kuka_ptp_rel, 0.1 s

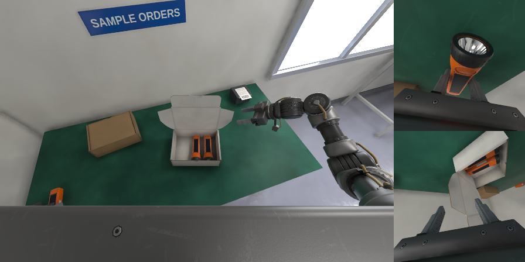R joints 32 35 -21 85 -72 -8 37, 579 -219 257, 32 71 -63, -90 43 3, 71. L joints 5 82 -92 89 21 -17 109, 198 657 63, 39 17 -91, -40 92 0, 40. Torso joints 937. Base. Head 0 57. Camera 120 1 839, 54 0 -84, 0 -100 0

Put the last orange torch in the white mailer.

R: PTP_REL {A1 0.06, A2 -0.05, A3 -0.04, A4 -0.02, A5 -0.01, A6 -0.06, A7 0.04}
L: PTP_REL {A1 0.93, A2 1.38, A3 0.94, A4 3.81, A5 -1.60, A6 -2.08, A7 -1.34}
L: GRIP(30.4)
